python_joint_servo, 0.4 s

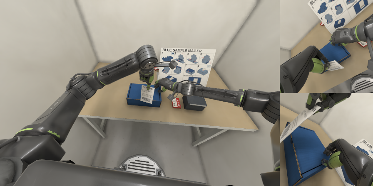R joints 85 41 -110 94 29 -10 59, 574 -65 97, 29 31 -91, 63 66 42, 16, tips 15 31 124, 21 62 125, 4 62 125, -12 63 122, -28 65 109. L joints 75 15 -63 100 52 -107 70, 478 4 205, -20 0 -98, -98 0 20, 0, tips 15 -40 124, 17 -50 125, 6 -45 62, -11 -43 56, -22 -42 51. Torso joints 417. Base. Head 7 49. Camera 100 8 583, 65 8 -75, 12 -99 0
right.servo_j([1.482, 0.710, -1.917, 1.642, 0.508, -0.169, 1.025])
right.gripper.move(0.016)
right.move_thumb(0.015, 0.031, 0.124)
right.move_index(0.021, 0.062, 0.125)
right.move_middle(0.004, 0.062, 0.125)
right.move_ring(-0.012, 0.063, 0.122)
right.move_little(-0.028, 0.065, 0.109)
left.servo_j([1.304, 0.254, -1.107, 1.739, 0.909, -1.865, 1.217])
left.gripper.move(0.000)
left.move_thumb(0.015, -0.040, 0.124)
left.move_index(0.017, -0.050, 0.125)
left.move_middle(0.006, -0.045, 0.062)
left.move_ring(-0.011, -0.043, 0.056)
left.move_little(-0.022, -0.042, 0.051)
torso.move(0.417)
base.move(0.000, 0.000, 0.000)
head.move(0.117, 0.850)

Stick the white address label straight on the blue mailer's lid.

right.servo_j([1.470, 0.710, -1.910, 1.640, 0.502, -0.170, 1.025])
right.gripper.move(0.022)
right.move_thumb(0.015, 0.025, 0.126)
right.move_middle(0.004, 0.063, 0.125)
left.servo_j([1.468, 0.167, -1.221, 1.187, 1.187, -1.724, 0.932])
left.move_thumb(0.020, -0.059, 0.117)
left.move_index(0.021, -0.032, 0.117)
left.move_ring(-0.011, -0.043, 0.055)
torso.move(0.416)
